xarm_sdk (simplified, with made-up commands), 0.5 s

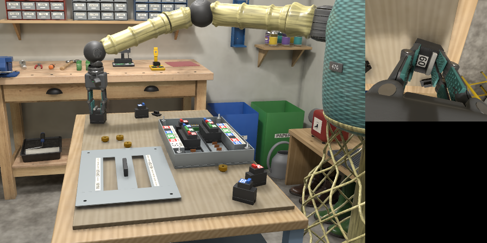R 893 -568 78, 0 0 -100, 94 -34 0, 34. Base. Camera 1054 1020 528, -30 -90 -31, -95 31 2
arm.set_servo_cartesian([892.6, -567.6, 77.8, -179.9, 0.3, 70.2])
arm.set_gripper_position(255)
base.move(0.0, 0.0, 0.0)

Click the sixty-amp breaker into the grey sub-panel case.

arm.set_servo_cartesian([892.9, -568.2, 126.5, -180.0, 0.3, 70.2])
arm.set_gripper_position(194)
base.move(-0.1, 0.0, 0.0)
